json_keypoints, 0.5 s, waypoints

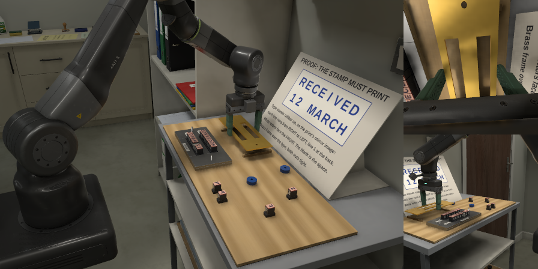R 637 130 53, 0 0 -100, 99 -10 0, 84. Base. Camera 108 -727 554, 36 81 -46, 91 -41 0
{"arm": {"points": [637.3, 130.1, 172.9, 585.5, 134.8, 53.0, 688.7, 124.4, 52.8]}, "base": [0.0, 0.0, 0.000]}

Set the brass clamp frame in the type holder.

{"arm": {"points": [583.2, 131.3, 192.9, 536.7, 136.7, 72.9, 629.9, 126.8, 72.9]}, "base": [0.3, -1.0, 0.000]}
